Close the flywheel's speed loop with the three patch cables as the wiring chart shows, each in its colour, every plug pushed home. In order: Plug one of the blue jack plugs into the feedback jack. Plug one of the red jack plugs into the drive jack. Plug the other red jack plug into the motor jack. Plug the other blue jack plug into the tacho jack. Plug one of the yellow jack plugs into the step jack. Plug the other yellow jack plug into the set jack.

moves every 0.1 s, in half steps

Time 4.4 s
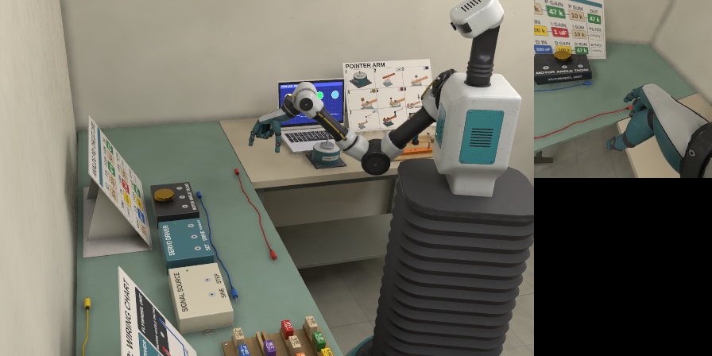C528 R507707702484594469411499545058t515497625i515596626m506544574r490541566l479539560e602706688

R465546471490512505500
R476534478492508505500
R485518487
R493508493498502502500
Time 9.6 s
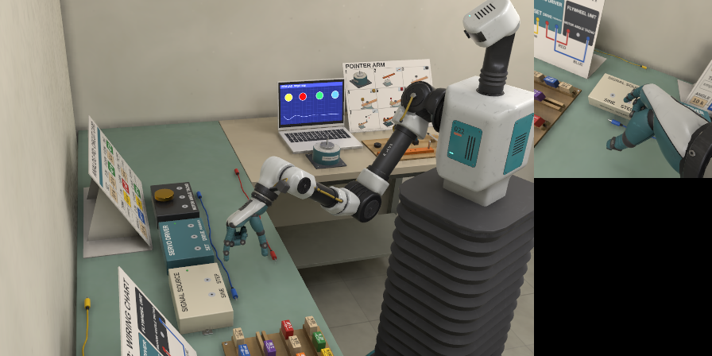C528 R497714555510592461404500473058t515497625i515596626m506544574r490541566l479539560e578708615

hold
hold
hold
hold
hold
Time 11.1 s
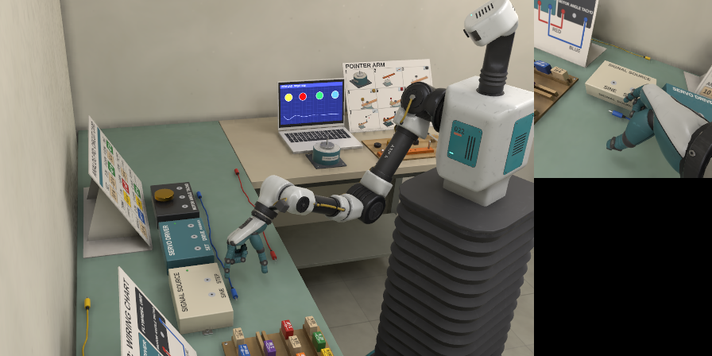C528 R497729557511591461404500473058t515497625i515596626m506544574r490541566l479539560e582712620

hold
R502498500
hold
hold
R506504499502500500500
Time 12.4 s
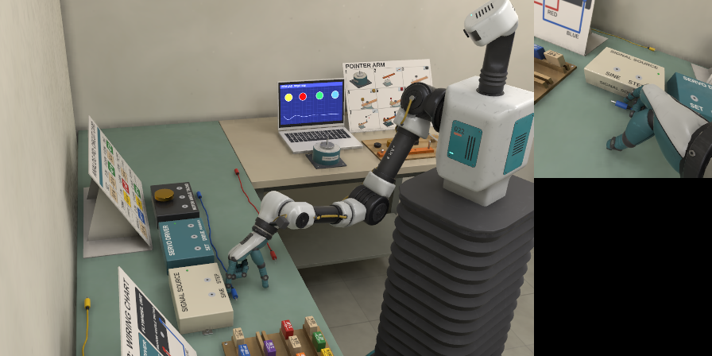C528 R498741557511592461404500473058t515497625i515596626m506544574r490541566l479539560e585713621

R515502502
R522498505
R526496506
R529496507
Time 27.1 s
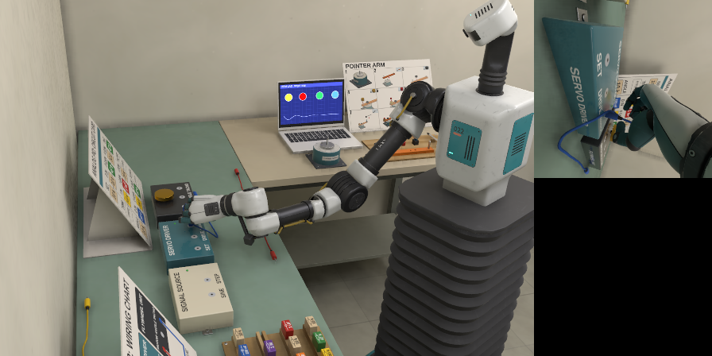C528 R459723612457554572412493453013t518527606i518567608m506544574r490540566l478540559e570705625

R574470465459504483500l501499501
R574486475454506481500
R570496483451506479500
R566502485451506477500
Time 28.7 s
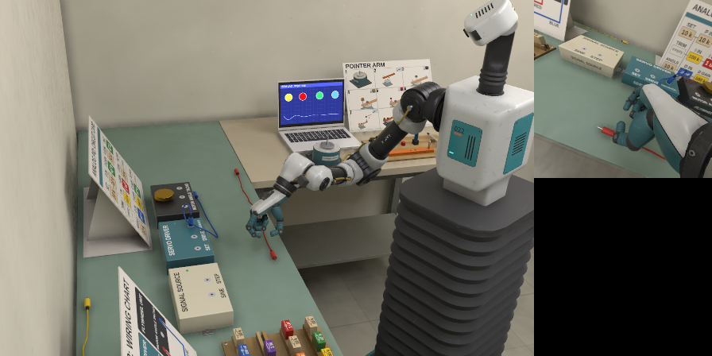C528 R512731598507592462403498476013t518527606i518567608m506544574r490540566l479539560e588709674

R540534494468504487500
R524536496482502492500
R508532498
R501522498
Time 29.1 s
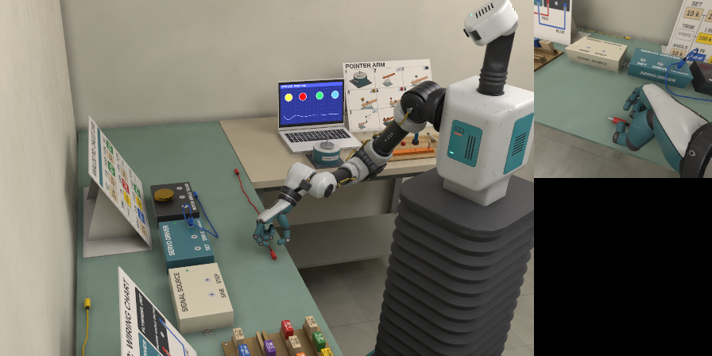C528 R516738597511587451403500477013t518527606i518567608m506544574r490540566l479539560e594708681

R500514498
hold
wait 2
R502498500
R502500500
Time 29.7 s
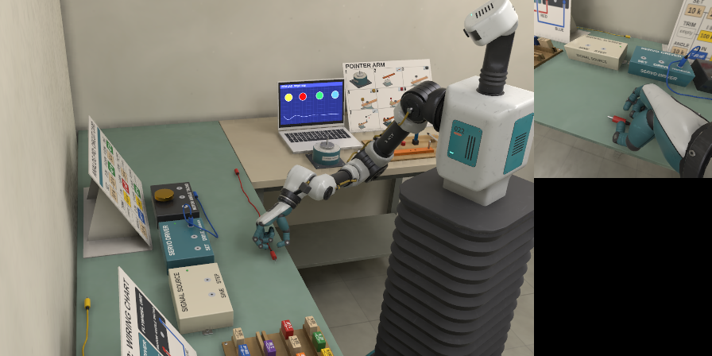C528 R516740597511587451403500477013t518527606i518567608m506544574r490540566l479539560e595709680

R502510500
R500520498
R500526498
R500522498
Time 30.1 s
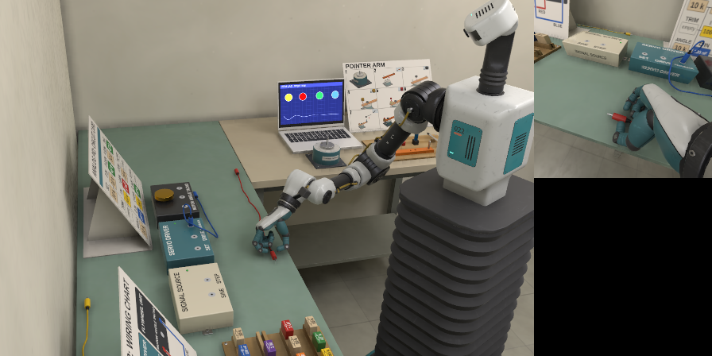C528 R516744597511587451403500477013t518527606i518567608m506544574r490540566l479539560e596710678

R502516500
R502510500
hold
hold
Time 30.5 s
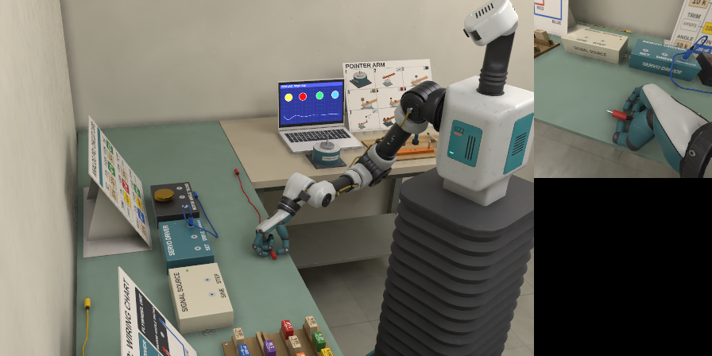C528 R516746597511587451403500477013t518527606i518567608m506544574r490540566l479539560e597711677

hold
hold
hold
R499498496
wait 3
Rt500505500i500495500
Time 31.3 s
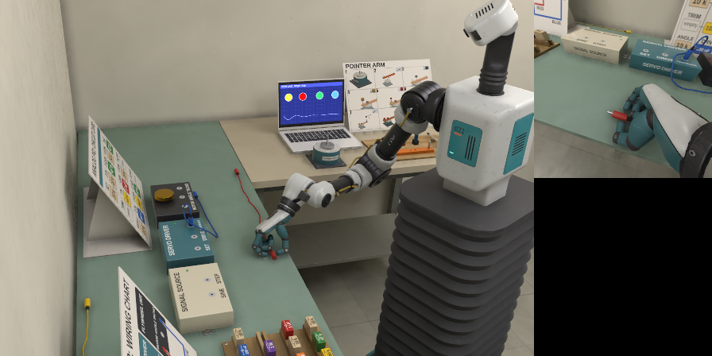C528 R515746597511587451403500477013t518527606i518567608m506544574r490540566l479539560e597712677

hold
R502500500i501495500
Ri501495500
Rt500501500i501495500
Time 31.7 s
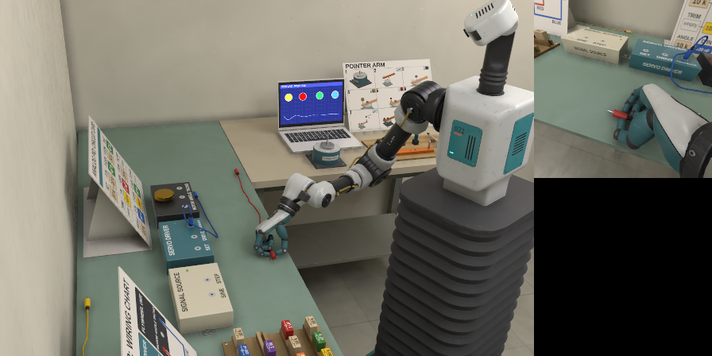C528 R515746597511587451403499477005t518532606i519560608m506544574r490540566l479539560e597712677

Rt499502500i500495500
Rt500499500i500499500
Rt500502499i500497498m500500499r500500499l500500499
Rt500506497i501494496m500500497r500500497l500500497
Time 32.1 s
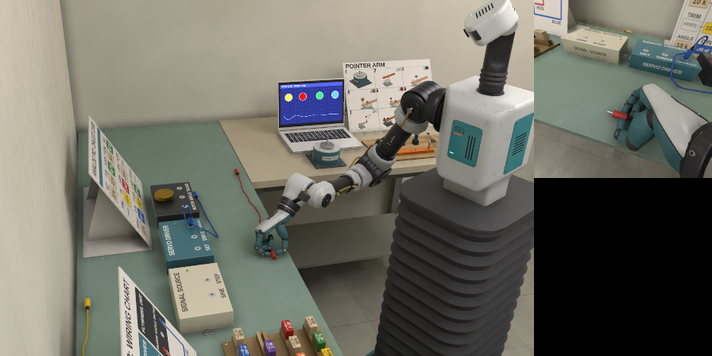C528 R515746597511587451403500477003t518533606i518558607m506544573r490540565l479539559e597712677

Rt500509496i501493496l501500497
R501498498t500506497i501494497m500500497r500500497l501501497
Rt500504499i501495499m500500497r500500497l501501497
Rt500502499i501496499m500500497r500500497
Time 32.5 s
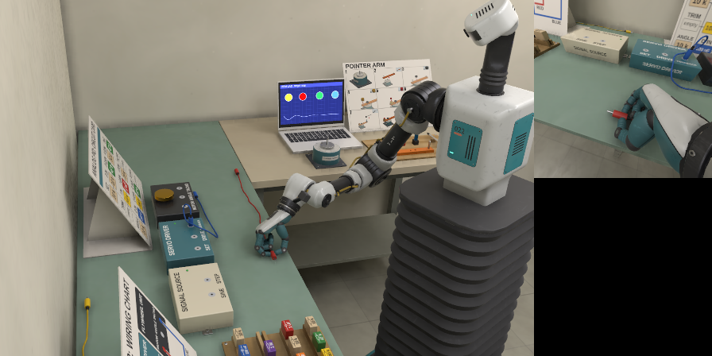C528 R516746597511587451403500477002t518534606i519558608m507544569r490540561l479540555e597712677

Rt500503499m500500497r500500497l500500498
Rt500504498i501494497m500500497r500500497l500500498
Rt500505498i501493497m500500497l500500498
R501482498t500507497i501492496m500500497r500501498l500501498
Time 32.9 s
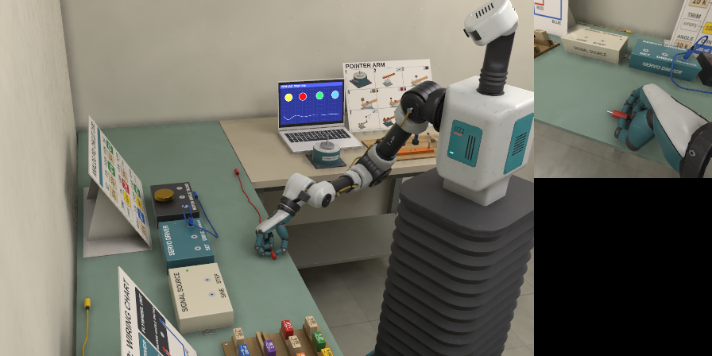C528 R516746597511587451403500477002t518534606i519557608m507544565r490540558l479540552e597712677

R500454498i501491495m500500497
R489430499508494506500i501493496m500501498l500501499
R473424500523488517500t501504498i501495498r499501499l500501499
R459432500533482527500i501495497
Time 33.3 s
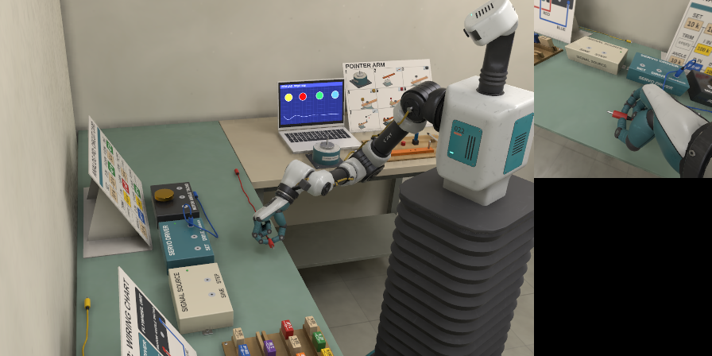C528 R512734598507591460404495472002t518534606i518557608m507545563r490541557l478541551e592709679

R452448499539480532500t501503498i501496498r499501499
R452462499539478532500r500502500
R455470501539480532500t500503498
R455472503539480532500
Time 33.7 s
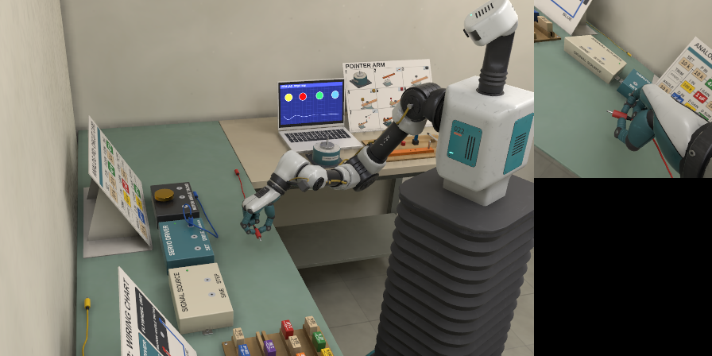C528 R502727599491598485412485456002t518534606i519557608m507545563r490543556l478542551e586711668

R453474503539480533500t500504498i501494497
R453476503539478533500t500503498i501495497r500500499
R455478503539478532500t500504498
R455478503539480532500t500505498i501494497
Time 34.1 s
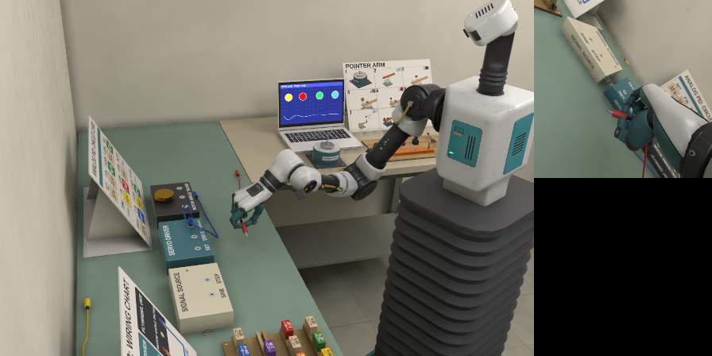C528 R491723601470595508423481439002t518534606i519557608m507545563r490543556l478542551e583713657

R455478503539480533500t500504498
R455480503539480533500t500505498
R455480503539478533500t500506497i501493496
R453482503539478533500t500507496i501492495
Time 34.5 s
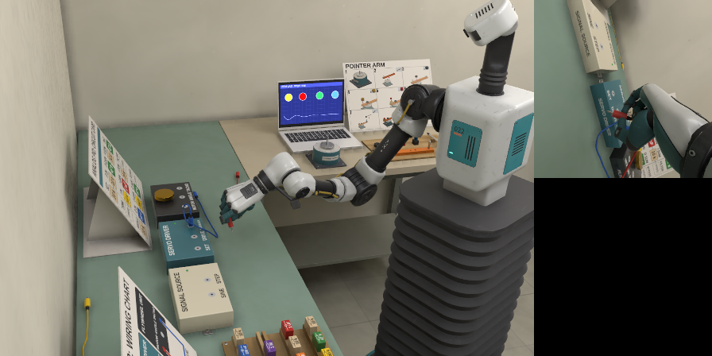C528 R481719602448581526437484424002t518534606i519557608m507545563r490543556l478542551e581714649

R452482506539478533500t501508496i502491495
R448486505539480532500
R443488504539480532500
R438494499534482529500
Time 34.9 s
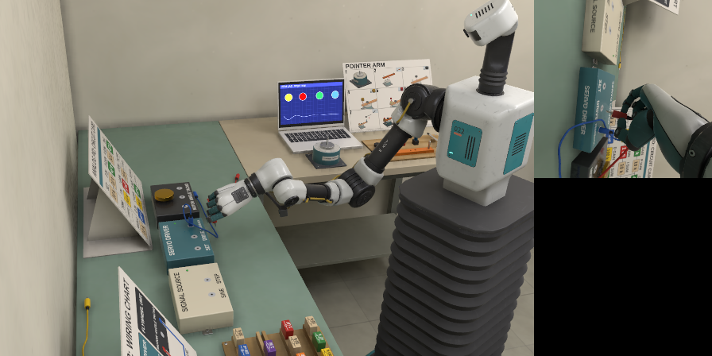C528 R469716604428560536451494413002t518534606i520557608m507545563r490543556l478542551e579713646

R435506496526486522500
R440514490516490515500
R454520489
R473518492
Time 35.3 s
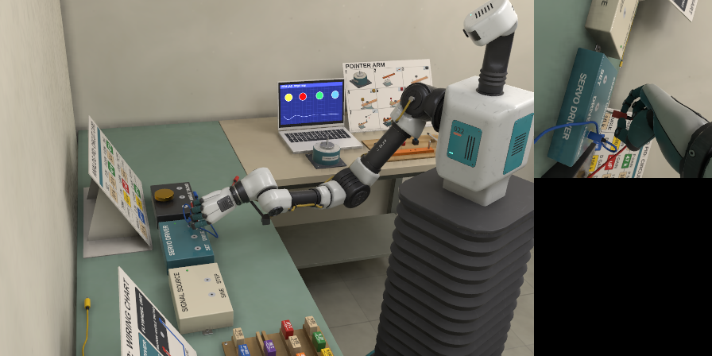C528 R457720602422550537457499410002t518534606i520557608m507545563r490543556l478542551e574710640

R489514497
R500508498t500505497i499494497
Rt501503498i499496498
R504500499
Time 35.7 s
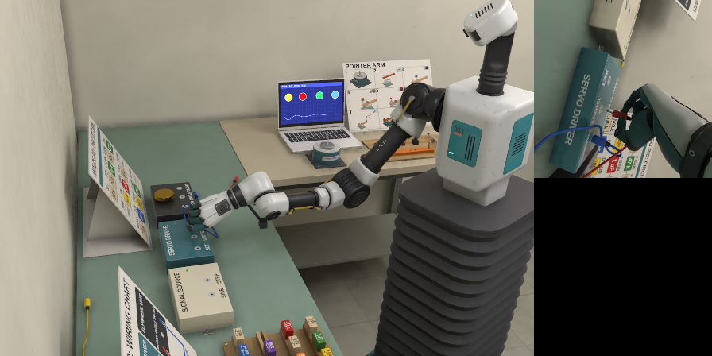C528 R456722602421550537457498410002t519534606i519557608m507545563r490543556l478542551e574710639

Rt500503499l500500501
hold
hold
hold
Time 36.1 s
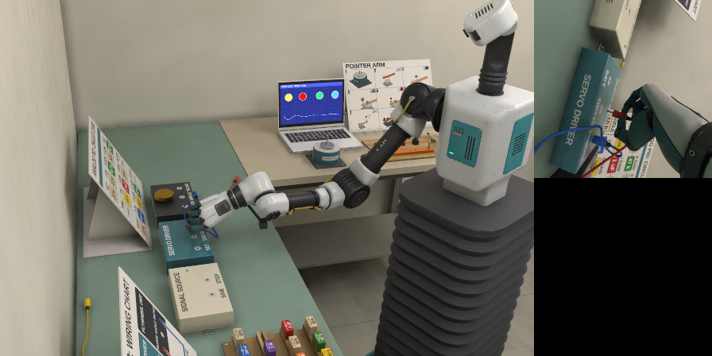C528 R456722602422550537457498410002t518534606i519557608m507545563r490543556l478542551e574710639

hold
R502494501
hold
R504494501
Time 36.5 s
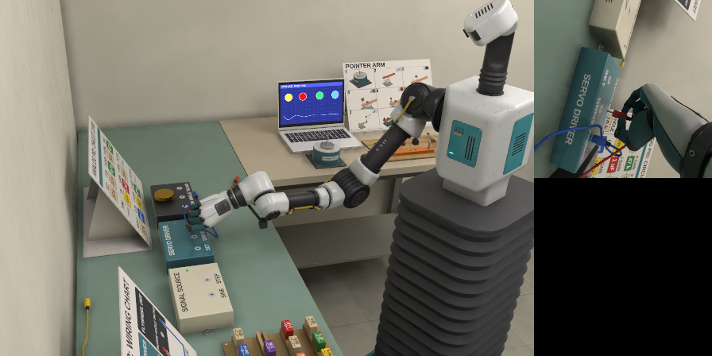C528 R456722602422550537457498410002t518534606i519557608m507545563r490543556l478542551e574710639

hold
hold
hold
hold
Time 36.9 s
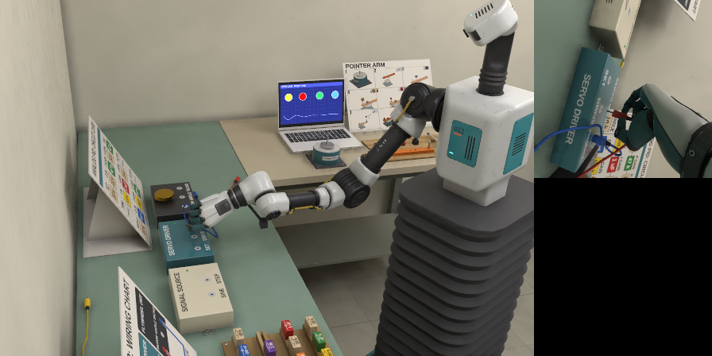C528 R457722602422550537457498410002t518534606i519557608m507545563r490543556l478542551e574710639

R504500499502500501500
R504502499505500503500
R506506499
R504506499504500501500
